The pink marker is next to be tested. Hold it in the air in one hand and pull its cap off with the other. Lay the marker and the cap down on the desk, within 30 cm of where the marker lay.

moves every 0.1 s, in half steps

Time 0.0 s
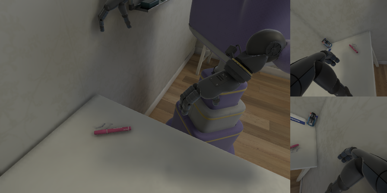C543 R475566417500600500404500472083t517489604i526592607m507592607e524543491 L542587336501600500596499527083t517511604i526408607m507408607e637556328

R502498502t500501500i500499500m500499500 L502498502t500499500i500501500m500501500
R507498497498500500500t500511501i500488500m500488500 L491492502500494500500t500489501i500512500m500512500
R515500489496500499500 L477486501500484500500
R520500482494500499500t500515501i500489500m500489500 L461478500500474500500t500485501i500511500m500511500
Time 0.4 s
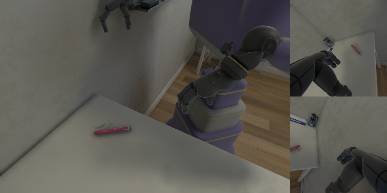C543 R477567415501600499404500472067t517499605i526581607m507581607e524543491 L539586336501600501594499535067t517501605i526419607m507419607e634557329

R524502477493498496500t500513500i500489500m500489500 L449474497500466500500t500487500i500511500m500511500
R528502474491498496500t500513500i500488500m500488500 L441470497500462500500t500487500i500512500m500512500
R534502469491498496500t500512500i500488500m500488500 L441468499500462500500t500488500i500512500m500512500
R536504467491500496500t500504500i500490500m500490500 L441468499500462500500t500496500i500510500m500510500
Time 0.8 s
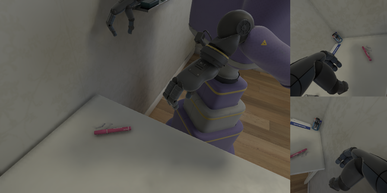C543 R483568408504600492404501471038t517514606i526568607m507568607e527546488 L526580335501600501581499559038t517486606i526432607m507432607e617563336

R536504465489500495500t500503500i500495500m500495500 L441470499500460500500t500497500i500505500m500505500
R537504463489498495500t500502500i500497500m500497500 L441470499500460500500t500498500i500503500m500503500
R539504464489498495500t500503500 L441468499500462502500t500497500
R539504464489498495500i500496499m500497499 L441468497500462502500t500497499i500504499m500503499
